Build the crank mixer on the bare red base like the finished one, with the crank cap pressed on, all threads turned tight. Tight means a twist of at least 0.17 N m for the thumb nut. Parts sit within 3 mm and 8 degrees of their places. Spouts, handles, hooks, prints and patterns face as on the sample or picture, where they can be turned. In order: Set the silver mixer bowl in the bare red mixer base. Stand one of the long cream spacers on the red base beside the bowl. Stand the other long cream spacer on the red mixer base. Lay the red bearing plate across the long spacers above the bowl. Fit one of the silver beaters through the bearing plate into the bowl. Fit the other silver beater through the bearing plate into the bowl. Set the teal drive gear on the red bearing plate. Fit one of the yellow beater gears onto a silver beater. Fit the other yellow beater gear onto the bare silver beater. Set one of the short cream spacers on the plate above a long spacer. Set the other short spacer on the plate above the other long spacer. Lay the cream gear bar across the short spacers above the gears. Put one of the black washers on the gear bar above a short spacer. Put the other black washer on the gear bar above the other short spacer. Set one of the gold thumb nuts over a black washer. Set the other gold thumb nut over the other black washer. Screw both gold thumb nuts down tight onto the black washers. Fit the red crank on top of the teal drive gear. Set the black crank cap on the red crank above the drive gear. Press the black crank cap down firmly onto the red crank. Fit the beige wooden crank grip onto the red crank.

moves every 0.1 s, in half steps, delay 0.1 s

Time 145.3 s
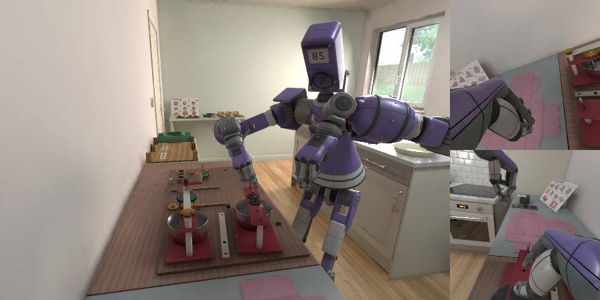C515 R527581447544590496493499400028t515518626i516578628m505545591r490540566e509561545 L555564402500600500576500565000t514459624i524450625m506450625r490459561e647533408

Rt500470497i505526497m499557536
Ri506515497m502546516
Rt500492498m502527501
Ri503502499
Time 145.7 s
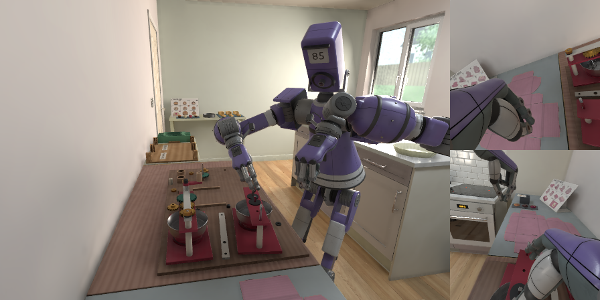C515 R527581447544590496493499400096t515489623i523605625m506603626r490540566e509561545 L555564402500600500576500565000t514459624i524450625m506450625r490459561e647533408

hold
R494502513499498502500t500504501i500495501m500495500
R484504537500494504500i500497500
R471508564499490506500t500505501i500499499m500494500
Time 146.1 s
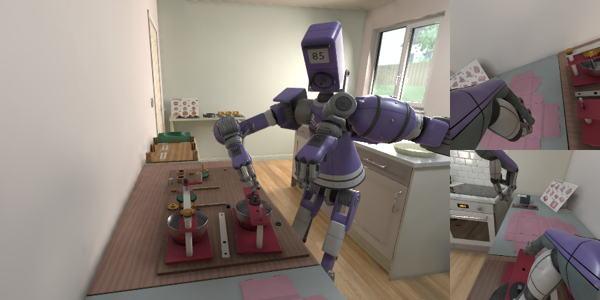C515 R526582450543590497495499400093t515491624i523597627m506602625r490540566e508561548 L555564402500600500576500565000t514459624i524450625m506450625r490459561e647533408

R462512586498488508500t500505500m500495500
R456514599497486510500t500504500i501504498m500497500
R454514602497484510500i501504498
R452514601499484511500t500504501i500507498m500498500e501486588
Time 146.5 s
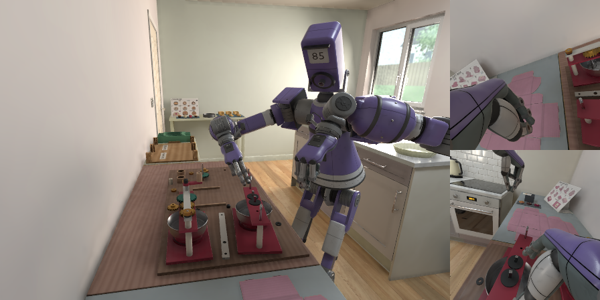C515 R517584469537593498505496400085t515496624i523595627m506597625r490540566e508561564 L555564402500600500576500565000t514459624i524450625m506450625r490459561e647533408

R452514601499486511500t500512501i500502499m500494500r500500498
R454512602499486511500t500499500i500503498m500501500r500500499
R454512602499484511500i501503498m500502500r500500501
R455514600499484511500i501505498r500500501
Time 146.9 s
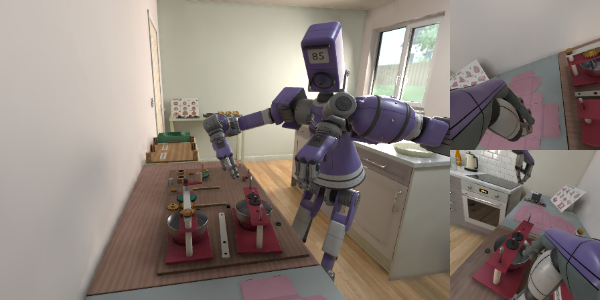C515 R507587490530596501515496401082t515499625i523595627m506596625r490540565e510558582 L555564402500600500576500565000t514459624i524450625m506450625r490459561e647533408

R453514600497484510500
R455514600497484510500i500504498
R452514601499484511500i500504498
R455514600499486511500t500508501i500505499m500496500r500500499
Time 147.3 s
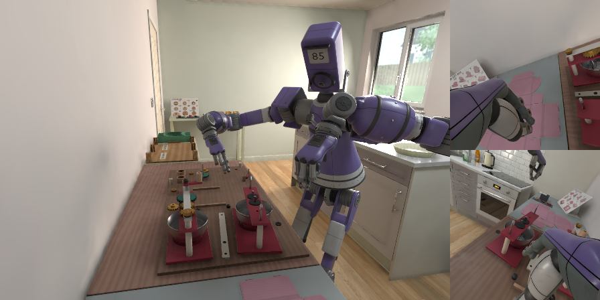C515 R497590511522597501527495404084t515496624i523595627m506597625r490540566e514553596 L555564402500600500576500565000t514459624i524450625m506450625r490459561e647533408

R454514602499486511500t501519501i499500500m500491500r500500497
R454514602499484511500t501528500i500494501m500487500
R455514600499484511500t500492499i501501499m500505500r500500501
R453514600499486511500i501504498
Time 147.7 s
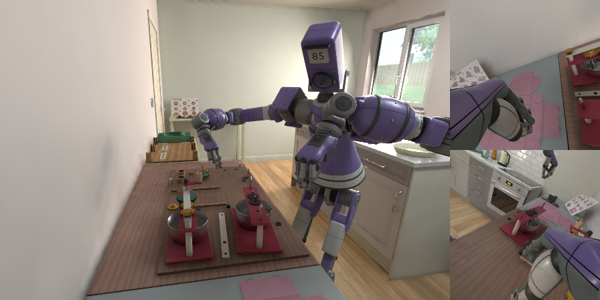C515 R489593529516599502535496407057t516518625i523592628m506586625r490540563e517548603 L555564402500600500576500565000t514459624i524450625m506450625r490459561e647533408

R452514603499486511500i500504498
R455514600499484511500i500501499r500500501
R454514602498484513500
R456520599498484513500
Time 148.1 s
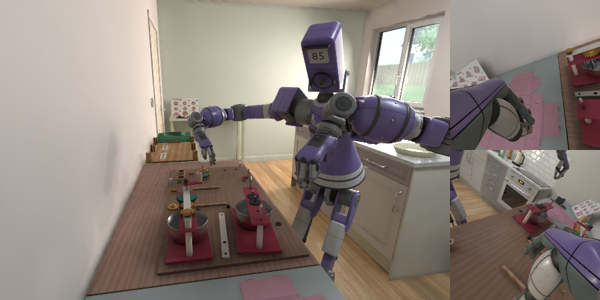C515 R477596553507600501546498411085t515497625i524597626m506597625r490540566e521542610 L555564402500600500576500565000t514459624i524450625m506450625r490459561e647533408

R459530593498484513500
R466542579500486509500
R474554557500492504500e493516488
R486560529
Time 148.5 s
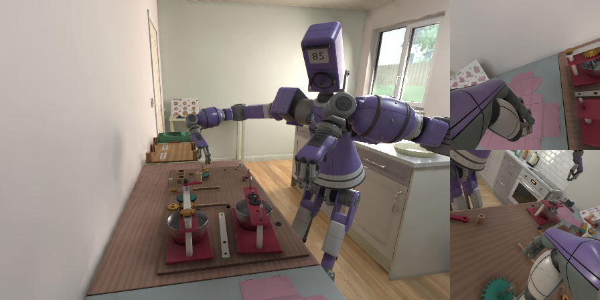C515 R470602568501600500554500416085t515497624i524597626m506597625r490540566e521543610 L555564402500600500576500565000t514459624i524450625m506450625r490459561e647533408

R494556513
R500542504
R500520500
hold
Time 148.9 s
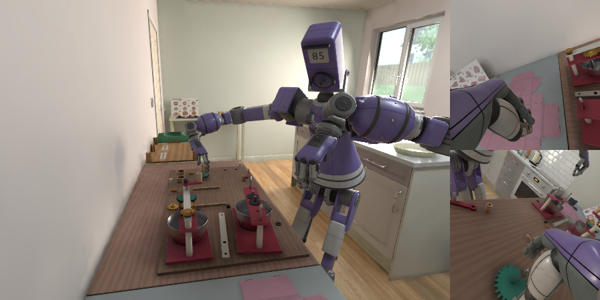C515 R469612571500600500554500416085t515497624i524597626m506597625r490540566e520547607 L555564402500600500576500565000t514459624i524450625m506450625r490459561e647533408

hold
hold
R500506500500508500500
R498512499500516500500
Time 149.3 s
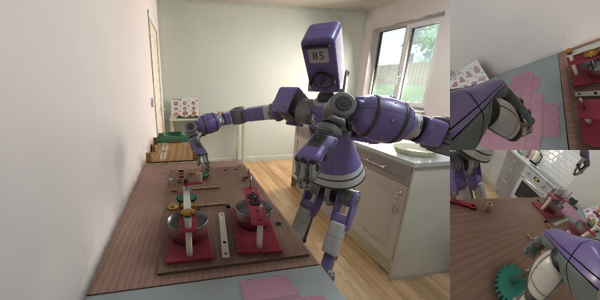C515 R469613571500600500553500415085t515497624i524597626m506597625r490540566e520547608 L555564402500600500576500565000t514459624i524450625m506450625r490459561e647533408

R499518497499520502500
R499518497499522502500
R501518498500524500500
R501520498500522500500
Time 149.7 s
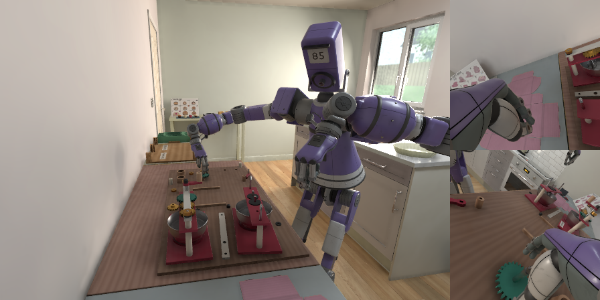C515 R469617570500600500539500408085t515497624i524597626m506597625r490540566e522545610 L555564402500600500576500565000t514459624i524450625m506450625r490459561e647533408

R501522498500516500500
R500526500500510500500
R500528500
R500530500
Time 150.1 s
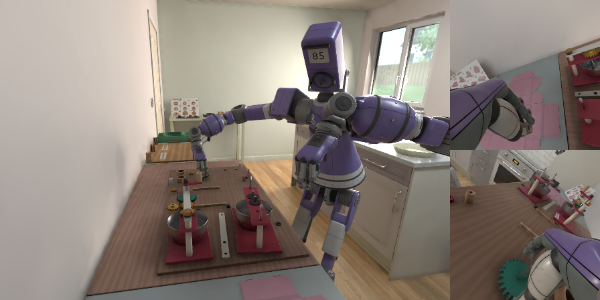C515 R469622570500600500531500405085t515497624i524597626m506597625r490540566e523546610 L555564402500600500576500565000t514459624i524450625m506450625r490459561e647533408

R500518500
hold
R500500500
Rt500502500i500498500m500497500
Rt500505500i500496500m500495500
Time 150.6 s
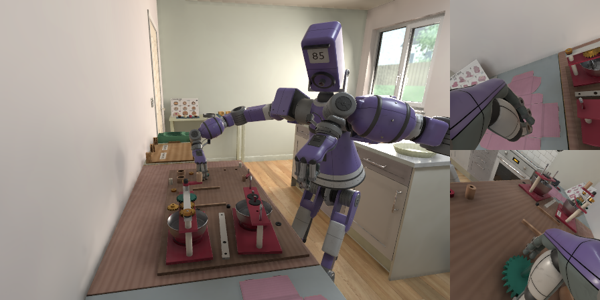C515 R469624570500600500531500405084t515497624i524596626m506597625r490540566e522548610 L555564402500600500576500565000t514459624i524450625m506450625r490459561e647533408

Ri500496500m500495500
Rt500504500i500496500m500495500
Rt500504500i500496500m500500501
Rt500504500i500496500m500501500
Rt500504500i500496500
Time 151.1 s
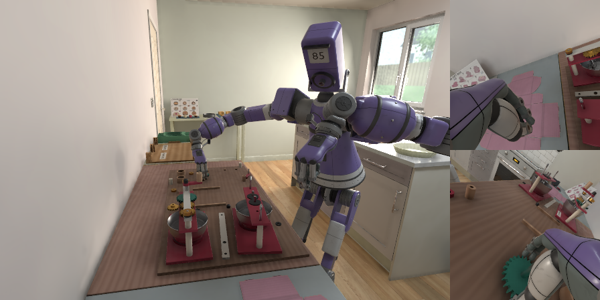C515 R469624570500600500531500405073t515504625i524590626m506594626r490540566e522548610 L555564402500600500576500565000t514459624i524450625m506450625r490459561e647533408

Rt500499500i500496500
Rt500502500i500499500m500498500
Rt500510500i500497500m500494500r500500498
Rt500518499i499494500m500492500r500500497
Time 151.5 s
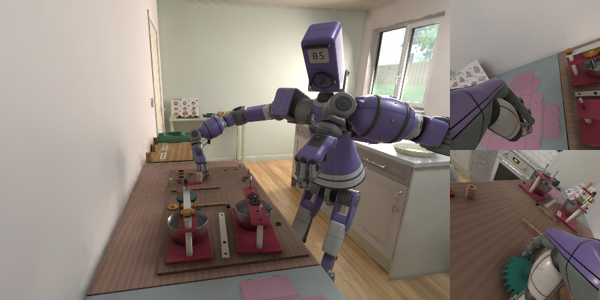C515 R469624570500600500531500405071t516505624i524587625m506594625r490540566e522548610 L555564402500600500576500565000t514459624i524450625m506450625r490459561e647533408

Rt500520499i499492500m500491500r500500497
Rt500520498i499491499m500489499r500500497
Rr500500497
Ri499491500r500500497
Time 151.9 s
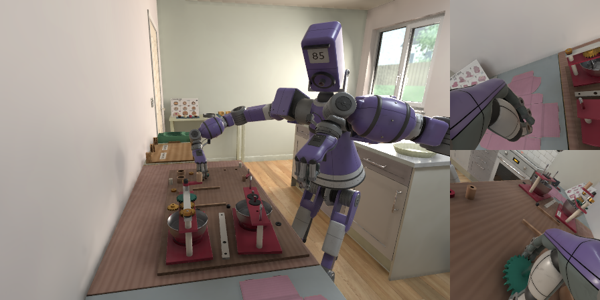C515 R469624570500600500531500405065t516508624i524586625m507591625r490540562e522548610 L555564402500600500576500565000t514459624i524450625m506450625r490459561e647533408

Rm499492500r500501497
hold
Rt500514499i500493500m500495500
R498500499t500505500i500498500m500498500r500499500
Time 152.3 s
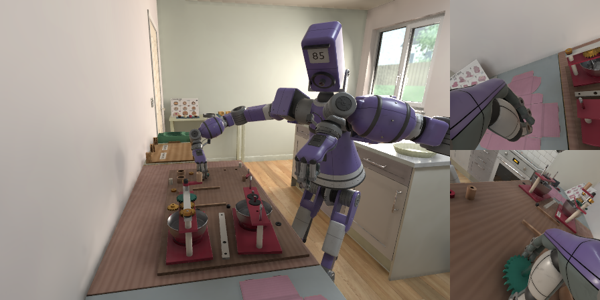C515 R469624570500600500531500405065t516508624i524586625m507590625r490541559e522548610 L555564402500600500576500565000t514459624i524450625m506450625r490459561e647533408

R498498499t500499500i500501500m500501500r500499501
Rt500499500m500502500
R499498497t500499500i499501500m500503500r500500501
R499496497500498500500t500499500i499502500m500503500
R500494500500494500500t500494500i500506500m500505500r500500501
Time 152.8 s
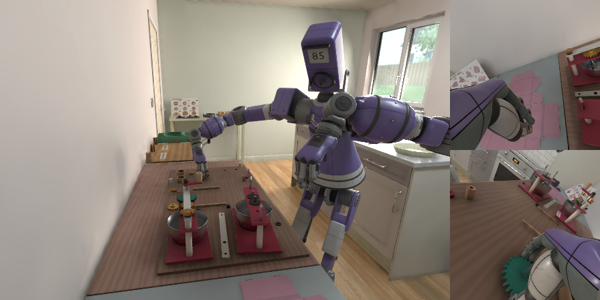C515 R469623570500600500531500405070t516505624i524588625m507592625r490540560e522547610 L555564402500600500576500565000t514459624i524450625m506450625r490459561e647533408

R500496500500490500500t499489500i500510500m500509500r500500504
R500498500500488500500t499491500m500506501r500500505
R500500500500488500500t500496500i500504500m500501501r500500504
R500500500500488500500
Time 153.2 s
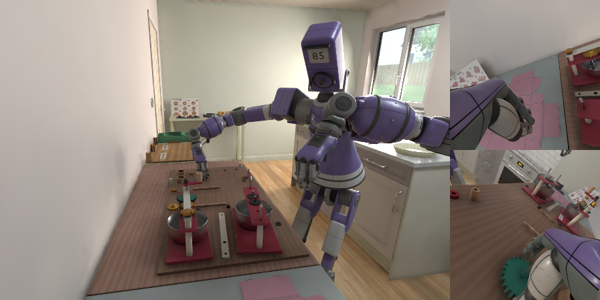C515 R469623570500600500537500407089t515495624i524598626m507600625r490540563e522548609 L555564402500600500576500565000t514459624i524450625m506450625r490459561e647533408

R501500498500488500500t500501500r500500501
R500498500502486501500r500500501
R500498500500486500500
R500500500500486500500
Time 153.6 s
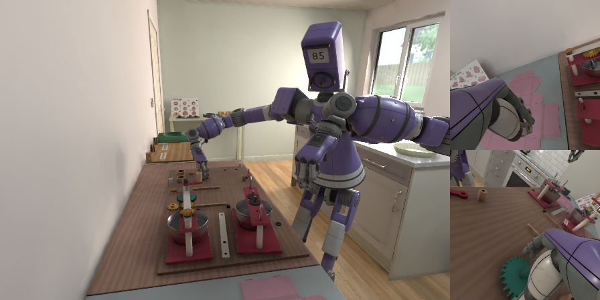C515 R469622570500600500545500411088t515495624i524599626m507598626r490540565e521550607 L555564402500600500576500565000t514459624i524450625m506450625r490459561e647533408

R500500500500486500500
R500500500500488500500
R500500500500488500500
R501500498500486500500
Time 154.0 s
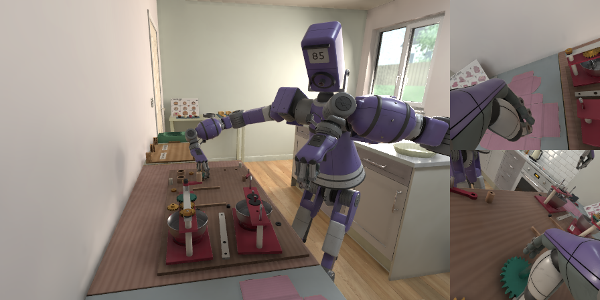C515 R469622570500600500554500416088t515495624i524599626m507598626r490540566e519553604 L555564402500600500576500565000t514459624i524450625m506450625r490459561e647533408

R500500500500486500500
R500500500500488500500
R500500500500488500500
R500500500502486501500
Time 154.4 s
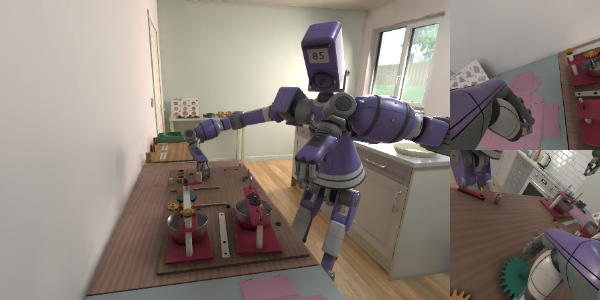C515 R469622570500600500562500422088t515495624i524599626m507598626r490540566e518554602 L555564402500600500576500565000t514459624i524450625m506450625r490459561e647533408

R500500500502486501500
R501500498500486500500
R501500498500488500500
R500500500501488498500
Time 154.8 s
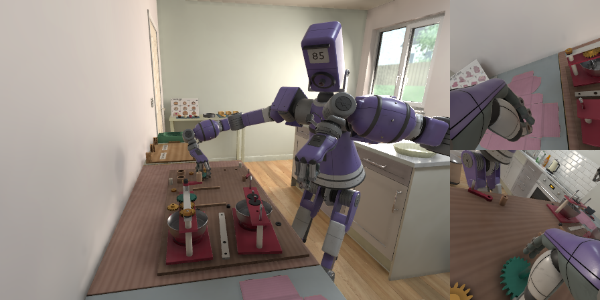C515 R469622569499600500570500428088t515495624i524599626m507598626r490540566e517555600 L555564402500600500576500565000t514459624i524450625m506450625r490459561e647533408

hold
R500500500
hold
hold
R500504500499498502500
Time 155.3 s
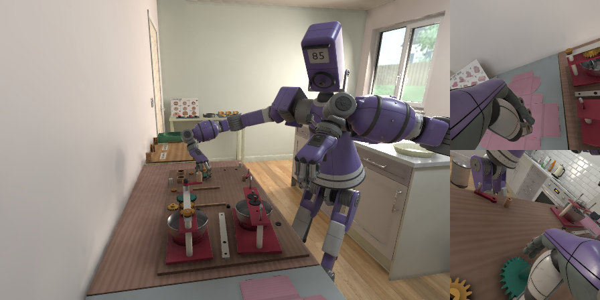C515 R469622570500600500573500431088t515495624i524599626m507598626r490540566e516555599 L555564402500600500576500565000t514459624i524450625m506450625r490459561e647533408

R500508500499496502500
R500510500500494500500
R500510500
R499506502500498500500
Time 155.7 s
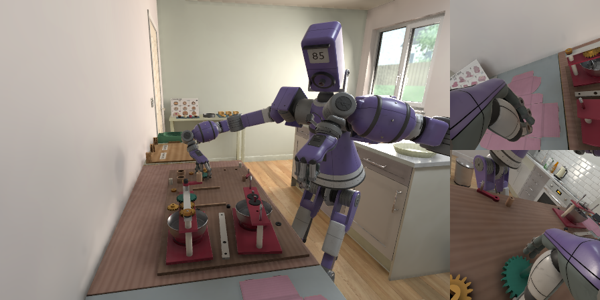C515 R469624570500600500574500433088t515495624i524599626m507598626r490540566e516556598 L555564402500600500576500565000t514459624i524450625m506450625r490459561e647533408

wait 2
Rt500503500i500498500m499498500
Rt500505500i500496500m499496500
Rt500505500i500496500
Rt500505500i500496500m500496500
